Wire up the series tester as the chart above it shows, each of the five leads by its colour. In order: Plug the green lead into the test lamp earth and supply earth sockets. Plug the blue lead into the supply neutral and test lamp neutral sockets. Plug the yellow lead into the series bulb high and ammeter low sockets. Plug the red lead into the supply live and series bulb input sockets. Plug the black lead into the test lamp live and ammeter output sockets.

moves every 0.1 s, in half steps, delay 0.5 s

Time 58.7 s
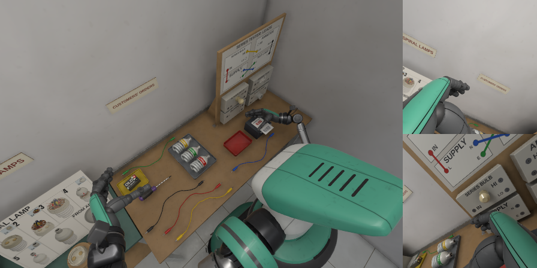C557 R562716410411523460459501591096t515488623i521606624m504606625r487607622l472604602e639742333 L447624294533543584593500463096t515512623i521394624m504394625r487393622l472396602e461683215

hold
B500503503
B500511512
B499522525
B498533538
B497543548
B497550556
B496554561
B496555564
B496554562
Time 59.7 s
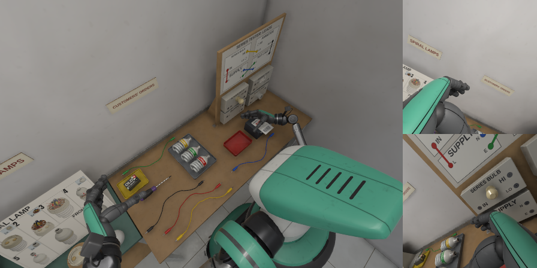C557 R550716405414522455454501589096t515488623i521606624m504606625r487607622l472604602e630742332 L442624283528544586595500469096t515512623i521394624m504394625r487393622l472396602e460683204

B496550558
B497544551
B498536542
B499526530
B499515517
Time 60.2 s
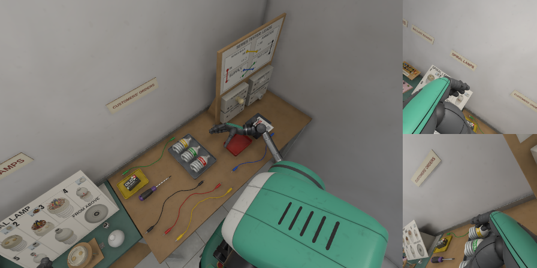C557 R505716378425523438436501577096t515488623i521606624m504606625r487607622l472604602e599742324 L425624235510543590599500489096t515512623i521394624m504394625r487393622l472396602e460683163

hold
hold
hold
hold
hold
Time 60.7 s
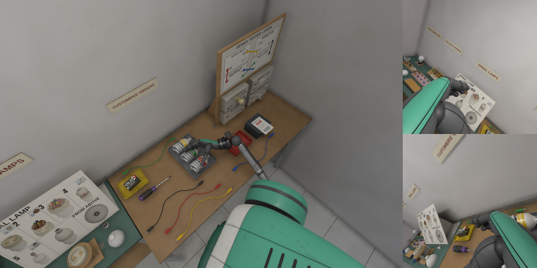C557 R481715356434523429427501568096t515488623i521606624m504606625r487607622l472604602e582742316 L420624204498543590600500502096t515512623i521394624m504394625r487393622l472396602e464683138

hold
hold
hold
R500498502 L502498502
R500486500e506486503 L502486498e496490502
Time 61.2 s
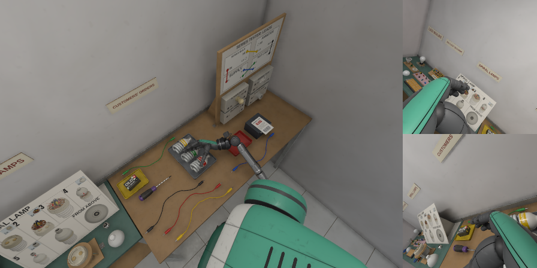C557 R481716357434523429427501568096t515488623i521606624m504606625r487607622l472604602e582742316 L420624205498543590600500502096t515512623i521394624m504394625r487393622l472396602e464683138

R502468498e511468505 L504470496e496476504
R502452498e513450507 L506452495e496460504
R502450500e512446505 L504450498e498454504
R500456500e510446503 L500454500e497458506
R500472500e510456501 L494470505e495472509
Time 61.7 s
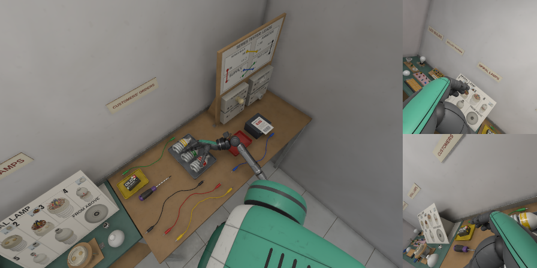C557 R481715357434523429427501568096t515488623i521606624m504606625r487607622l472604602e582741316 L420623205498543590600500502096t515512623i521394624m504394625r487393622l472396602e464683138

R498490502e508476499 L492490505e493490509
R498502500e504494502 Le495502507
hold
hold
hold
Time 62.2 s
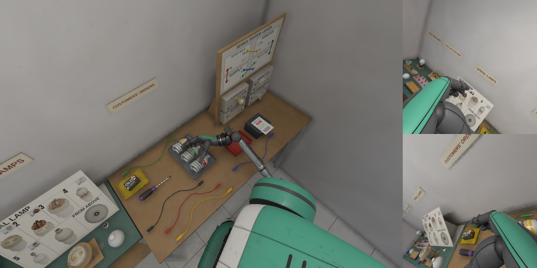C557 R482704356434523429427501568096t515488623i521606624m504606625r487607622l472604602e585729317 L421612204498543590600501502096t515512623i521394624m504394625r487393622l472396602e463672139

hold
Rm500498500
Ri498500500m500481499r500489501l500498501
Ri496500500m500456485r500458494l502476507
Ri495500500m502445462r502437467l506446496
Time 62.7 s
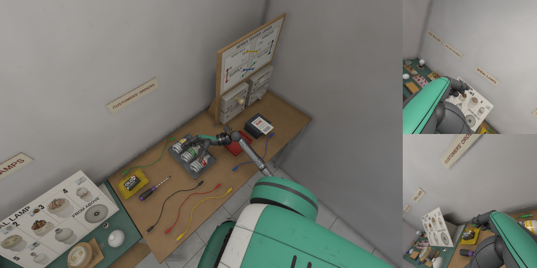C557 R481704356434523429427501568096t515488623i521606624m504606625r487607622l472604602e585728317 L420612205498543590600500502096t515512623i521394624m504394625r487393622l472396602e462673140

Rm502460457r503451448l507440468
Ri498500500m502484470l505463455
Rl501490466
Rm500499494l500500486
Rm500500495r500500495l500501494
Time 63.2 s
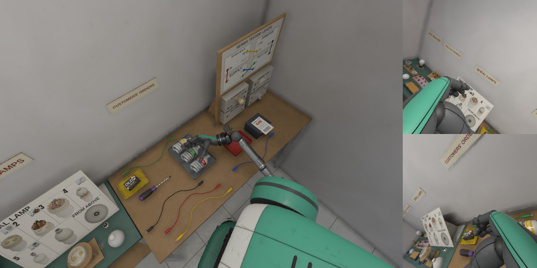C557 R481704356434523429427501568080t515488623i517606624m504560608r488561612l474575609e585728317 L420612205498543590600500502096t515512623i521394624m504394625r487393622l472396602e462673140

Lm500502500
Rm500500499 Li498500500m500519499r500511501l500502501
Li496500500m500544485r500542494l502524507
Li495500500m502554462r502563467l506554496
Lm502540457r503549448l507560468
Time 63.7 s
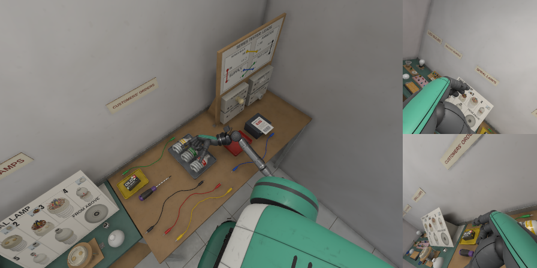C557 R481704356434523429427501568072t515488623i515605624m506543576r490540569l479538562e585728317 L420612205498543590600500502096t515512623i521394624m504394625r487393622l472396602e462673140

Li498500500m502516470r502522458l505537455
Ll501510466
Lm500501494l500500486
Li500501500m500500496r500499495l500499494
R498500498506498499500t500506502i500495502 L500506504496502504500t500494501i500506501m500500497
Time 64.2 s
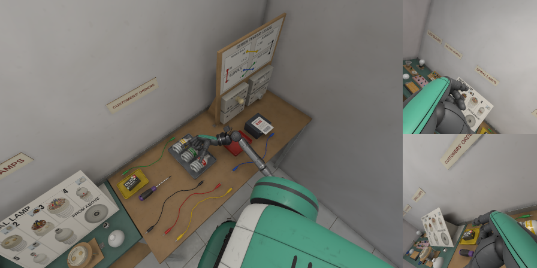C557 R481704356434523429427501568072t515488623i515606624m506544575r490540566l479539560e585728317 L420612205498543590600500502073t515512623i516396624m506453590r489457589l477451596e462673140

R494500497512494499500t500511502i500489502 L499518512491506509500t500489501i500511501
R485498491526490498500t500511501i500489501 L494538527484514518500t500488501i500514501
R477498486540484494500t500511500i500488500 L492558543474522526500t500487500i500514500
R470496483550480493500t500509499i500490499 L491572553467528533500t500488500i500513500
R470498481554478493500t500510500i500489500 L491578555465528535500t500487500i500513500
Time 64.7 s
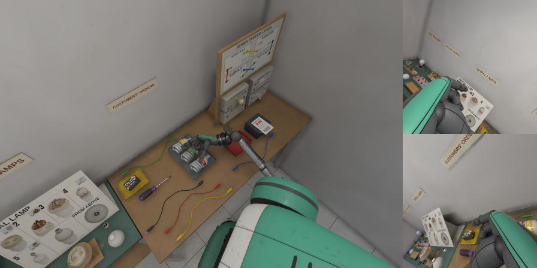C557 R481704356434524429427500568070t515489623i515604624m506544575r490540566l479539560e585728318 L420613205498544590600501502069t515511623i515397624m506456575r490460567l478461560e462673140

R470498479554478495500t500512500i500488500 L491578555465528537500t500487500i500512500
R472498476554478495500t500512500i500488500 L493578555465530537500t500489500i500512500
R470498477554478495500t500510500i500488500 L493578555465530537500t500491500i500505500
R470498477554478493500t500509500i500495500 L493578555465528535500t500491500i500504500
R470498475554478493500t500509500i500495500 L493580555465528535500t500497499i500506499m500500499
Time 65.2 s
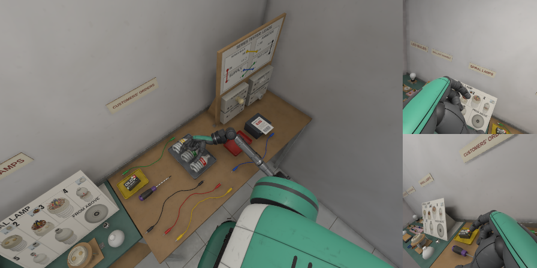C557 R476705353445550433418483554042t515507624i515585625m506544575r490540566l479539560e583725326 L419628215501563578596522481038t515490624i515420625m506456575r490460566l478461560e460681144

R472498474554478495500t500504499i500493499m500500499l500500499 L495580555463528538500t502480494i503525493m500500497r500500497l501500498
R472500474554478495500t502521493i503474492m500500497r500501498l500500498 L495580555465530537500t500498500i500502500m500501500r500500499l501500500
R472500474554480495500t500503499i500497499m501500500r500501500l501500500 L495580555465530537500t501485496i501511496m500500499r500500499l500500499
R472500474554480495500t501518495i502487495m500500499r500500498l501500499 L495580555465528535500t499507503i498488503m500500502r500500501l500500501
R471502473554478495500t499491503i498513504m500500502r500500501l500500501 L495580555465528537500t499507502r500500501
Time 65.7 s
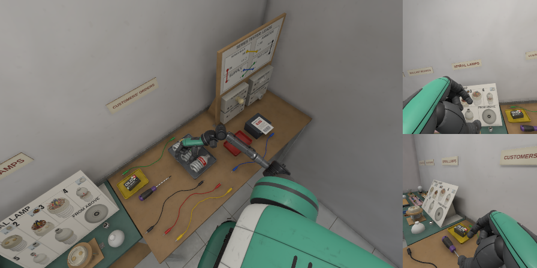C557 R469706348460579454409468525019t515523625i516571625m506543574r490540566l479539560e579718338 L417648228495583556577538450017t515476624i516431625m506456574r490460566l478461560e460689148

R471502473554478493500 L497580555465528537500m500500501
R471504473554478493500 L497582555465530537500
R472504474554478495500 L495582555465530537500
R471504473554478495500e455490512 L495582555467528537500
R473504472554478495500e452494506 L495582555467528535500
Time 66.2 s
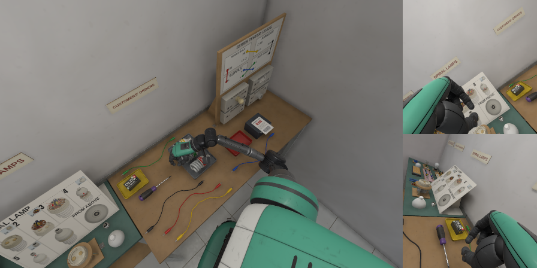C557 R462707343469594489406468493000t516538621i517555622m506543573r490540565l479539559e573711347 L415669240478592531548538421009t515470624i516436625m506457574r490460566l479461559e460690148

R473506472552478495500 L497584555467528535500
R474508474552478493500 L497584553465528537500
R474508474552478493500 L497584551465528537500
R478506478544482496500 L496570543471524531500
R484504483532486497500 L497552530480518522500
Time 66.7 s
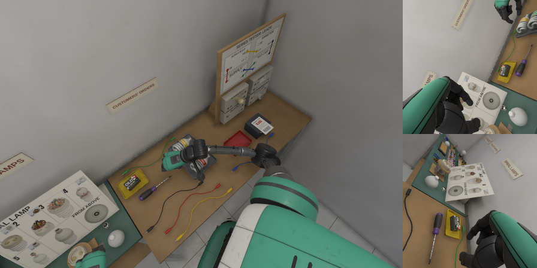C557 R456708337472592529408484463014t515526624i515567625m506543575r490540566l478539560e563706352 L413690253455588512516521404014t515474624i515433625m506457574r490460566l479461560e456692153

R491500491518492498500 L500526518489512513500
R498500496508496499500 L501510508
L502502502
R502500500
hold
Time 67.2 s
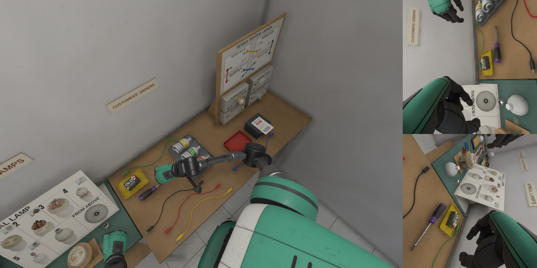C557 R450710333469576558416506447014t515526624i515567625m506543575r490540566l478539560e553705352 L411708265434575502492496400014t515474624i515433625m506457574r490460566l479461560e453697162

hold
R500500502500502500500
R499508516500506502500t500504499i500496499
R497518536500514502500t501518495i502483495m500500498r500500498l501500498
R495534573498526504500t500502500i500498500m500500499r499500500l501500500 L500498500
R491544601499536506500t501514496i502487496m500500498r500500498l500500499
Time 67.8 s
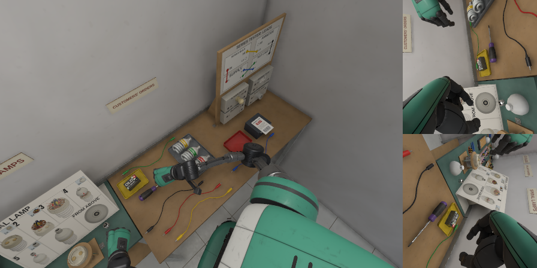C557 R449710333468574560417508445014t515526624i515567625m506543575r490540566l478539560e552705352 L411709266432573503489493401014t515474624i515433625m506457574r490460566l479461560e453698163

R491554617499542508500t499493503i498508503m500500501r500500501l500500501
R491554621499544508500i499507502
R491556623499546508500
R491556623499546508500
R491556623499546508500
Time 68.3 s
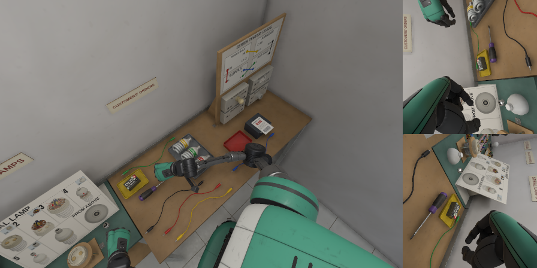C557 R448715346476573564409506460000t516536622i516557623m506543573r490540565l479539559e555706352 L411709265432573503489494401014t515474624i515433625m506457574r490460566l479461560e453698163

R491554625499546508500
R489558624499546508500
R489562620499546510500
R490568613501546510500
R491570603501546508500
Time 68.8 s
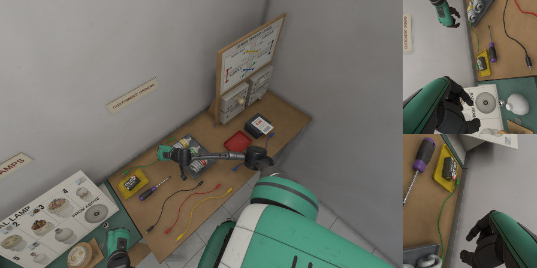C557 R447729376497574567400499497009t515530625i515564625m506544574r490540566l479539560e555709350 L411709265432573503489494401014t515474624i515433625m506457574r490460566l479461560e453698163

R493558577501536506500
R493540551501526506500
R496518524
R497506508500504502500
hold
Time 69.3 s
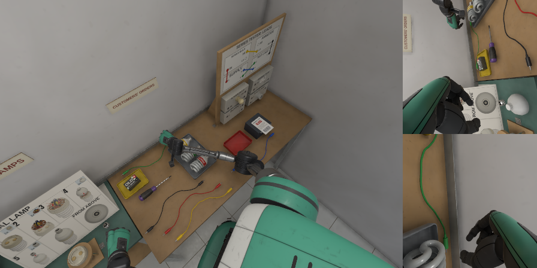C557 R445745406518576563407493536009t515530625i515564625m506544574r490540566l479539560e541711344 L411709266432573503489494401014t515474624i515433625m506457574r490460566l479461560e453698163

hold
hold
hold
R498508500
R496518498500502500500
